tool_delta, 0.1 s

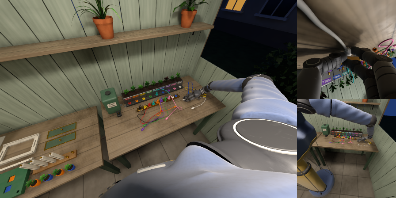R 422 873 774, -81 58 -3, -21 -34 -92, 0, tips 0 -10 174, 15 18 178, -15 0 173. Base. Camera 1736, 0 75 66, 100 0 0

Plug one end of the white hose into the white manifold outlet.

R495503494500500499500t500521489i500474488m500490495 B500500500
